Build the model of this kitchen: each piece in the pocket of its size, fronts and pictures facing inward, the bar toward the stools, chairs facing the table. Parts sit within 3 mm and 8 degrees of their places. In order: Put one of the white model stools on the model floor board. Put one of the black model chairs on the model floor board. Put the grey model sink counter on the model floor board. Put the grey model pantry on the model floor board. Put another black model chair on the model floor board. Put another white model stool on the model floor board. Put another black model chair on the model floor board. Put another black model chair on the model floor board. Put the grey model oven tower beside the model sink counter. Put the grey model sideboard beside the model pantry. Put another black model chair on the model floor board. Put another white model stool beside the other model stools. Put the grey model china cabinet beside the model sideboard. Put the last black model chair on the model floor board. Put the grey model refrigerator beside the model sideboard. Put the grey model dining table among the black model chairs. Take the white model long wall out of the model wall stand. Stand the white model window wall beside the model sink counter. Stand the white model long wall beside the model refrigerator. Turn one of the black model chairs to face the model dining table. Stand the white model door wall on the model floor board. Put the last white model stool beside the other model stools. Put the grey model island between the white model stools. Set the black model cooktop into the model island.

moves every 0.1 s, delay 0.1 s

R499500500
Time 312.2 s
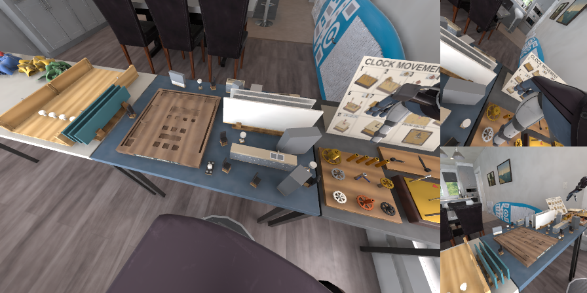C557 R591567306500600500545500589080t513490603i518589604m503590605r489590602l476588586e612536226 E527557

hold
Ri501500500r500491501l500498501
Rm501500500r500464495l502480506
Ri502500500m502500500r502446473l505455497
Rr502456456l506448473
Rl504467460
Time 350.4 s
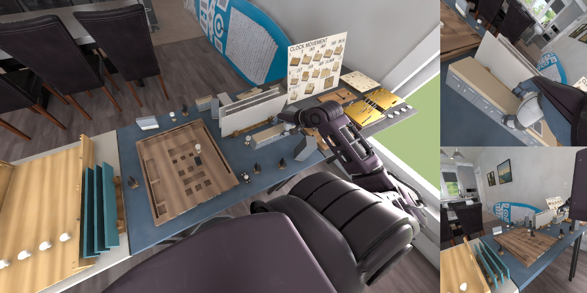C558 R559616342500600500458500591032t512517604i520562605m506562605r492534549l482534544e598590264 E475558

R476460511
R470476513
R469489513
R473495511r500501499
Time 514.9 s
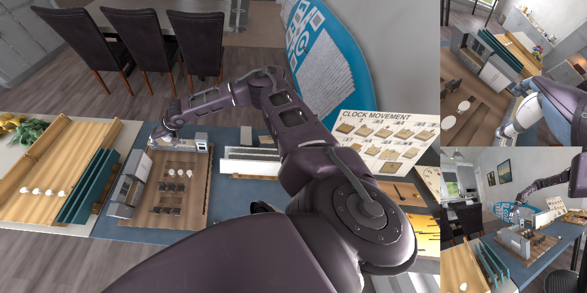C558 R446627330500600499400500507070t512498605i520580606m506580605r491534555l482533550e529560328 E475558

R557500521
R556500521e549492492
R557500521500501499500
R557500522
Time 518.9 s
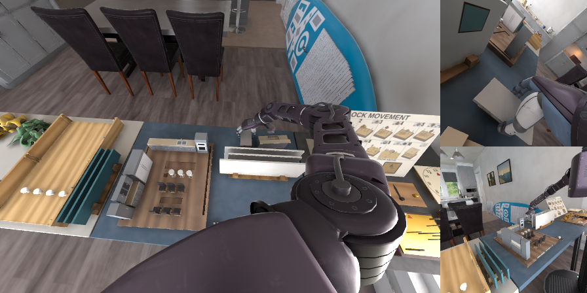C558 R533659364500600500400500509055t512504605i520572606m506572606r491534555l482533550e572576313 E475558

Rt501513500i499495500m500492499r500500497l501500498
Rt501519499i499492500m500491499
Rt501517499m499491499
R499491499t500518498i499491499m499490498r500500498l501500498
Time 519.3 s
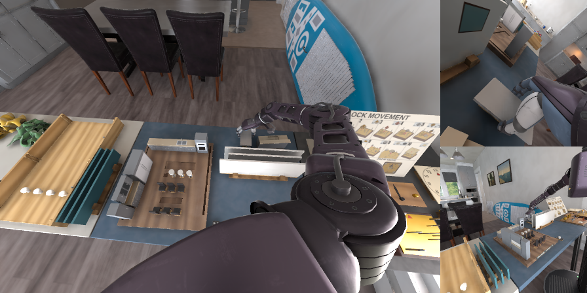C558 R533659364500600500400500509053t513506605i520572606m506572605r491534553l483533548e572576313 E475558

R499477498r500500498
R498461497500499500500i500491499r500500498l500500498
R496447496500498500500r500500498l500500498
R493441493500497500500
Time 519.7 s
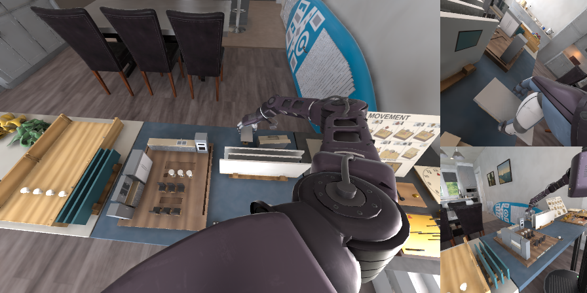C558 R533647363500600500400500508053t512506605i520571605m505571605r492534551l483533546e576571312 E475558

R491444490500496500500r500501498l500501498
R487448487499493500500e512477494
R482454483499491500500e507481497
R476463479499488500500r500501498l500501499e503486499
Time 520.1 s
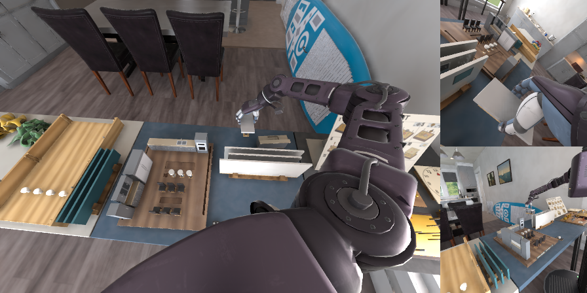C558 R528624359500600501400500500053t512506605i520571605m505571605r492534549l482533544e584559309 E475558

R473473475499486500500e499491502
R467483470500483500500
R460492464500479500500
R455498459499477500500
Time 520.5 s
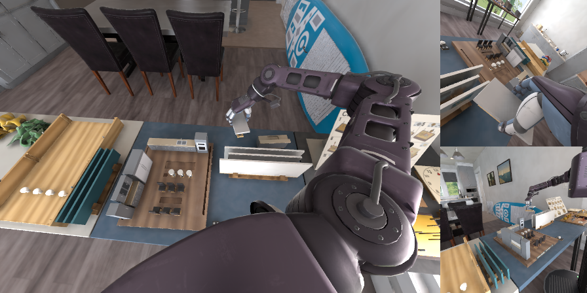C558 R516614348501600501402501478053t512506605i520571605m505571605r492535547l482534543e584554310 E475558

R453500456499476501500
R453500456499476501500e472501519
R454500457500476500500
R453500456500476500500
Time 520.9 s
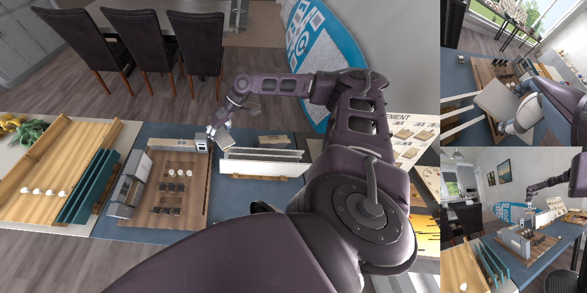C558 R497614330500600500416500445053t512506605i520571605m505571605r492535547l482534543e574555317 E475558

R453500456500476500500
R453500456499476500500e450505518
R453500456499476501500e444504515
R454500457500476501500e440503511
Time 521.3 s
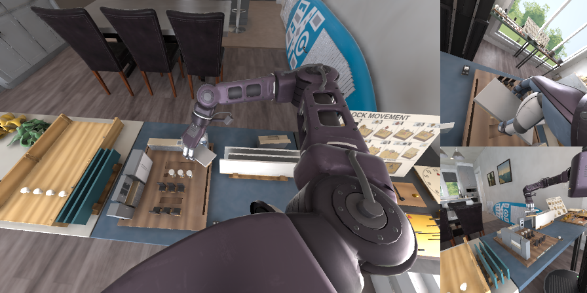C558 R477614312501600500441500419053t512506605i520571605m505571605r492535547l482534543e555558325 E475558

R453500456500475500500e434505506
R456503459500477500500e435508500
R460508462500480500500e442509495
R468516468500483501500e451513491
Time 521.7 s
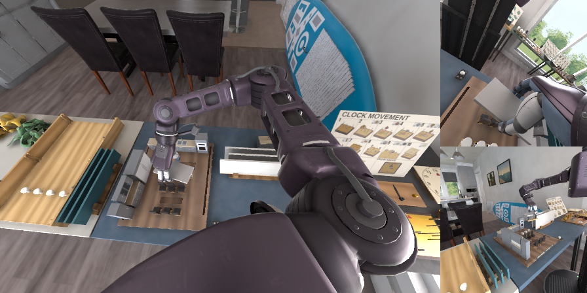C558 R458615294501600500472500404053t512506605i520571605m505571605r492535547l482534543e528559328 E475558

R473524474500486501500e459517488
R479535480500489501500e467522486
R485545485500492500500
R490545490501495500500
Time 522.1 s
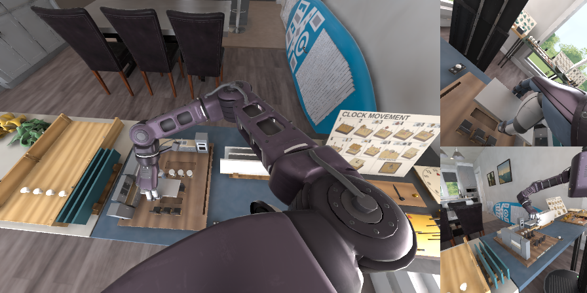C558 R447628284500600499492500400053t512506605i520571605m505571605r492535547l482534543e510567324 E475558

R495538494
R498530497
R500526499500500501500
R500522500
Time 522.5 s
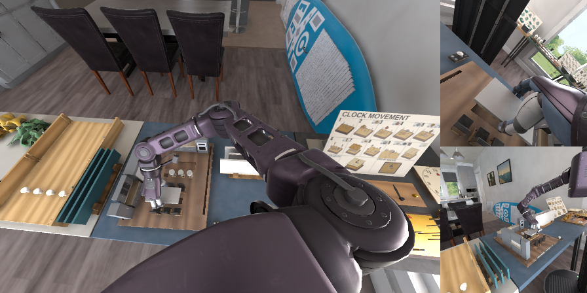C558 R445643282501600500495500400053t512506605i520571605m505571605r492535547l482534543e504577318 E475558

R500518499e498508496
R500512499
R500505499
hold
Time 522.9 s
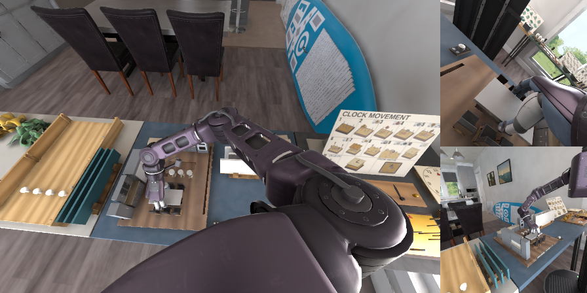C558 R446650282500600500495500400053t512506605i520571605m505571605r492535547l482534543e504581316 E475558

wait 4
R500500499
hold
hold
R501504499499500501500
R502508499
R501508499499500501500
